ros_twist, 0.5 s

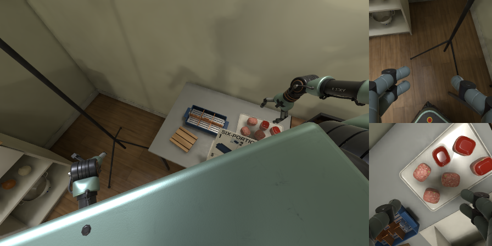R 335 -596 210, 7 3 -100, -97 -22 -8, 86, tips 0 -52 145, 12 51 147, -12 51 147. L 400 326 169, 41 29 -87, 58 -82 0, 59, tips 0 39 145, 12 -37 147, -12 -38 147. Base. Camera 112 -24 877, 43 -16 -89, -35 -94 0

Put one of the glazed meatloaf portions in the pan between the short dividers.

right_twist: {linear: {x: -0.124, y: -0.072, z: -0.090}, angular: {x: -0.07, y: 0.05, z: 0.64}}
right_gripper: {position: 0.086}
right_thumb: {thumb_x: 0.000, thumb_y: 0.000, thumb_z: 0.000}
right_index: {index_x: 0.000, index_y: 0.000, index_z: 0.000}
right_middle: {middle_x: 0.000, middle_y: 0.000, middle_z: 0.000}
left_twist: {linear: {x: 0.000, y: 0.000, z: 0.000}, angular: {x: 0.00, y: 0.00, z: 0.00}}
left_gripper: {position: 0.059}
left_thumb: {thumb_x: 0.000, thumb_y: 0.000, thumb_z: 0.000}
left_index: {index_x: 0.000, index_y: 0.000, index_z: 0.000}
left_middle: {middle_x: 0.000, middle_y: 0.000, middle_z: 0.000}
cmd_vel: {linear: {x: 0.000, y: 0.000}, angular: {z: 0.000}}
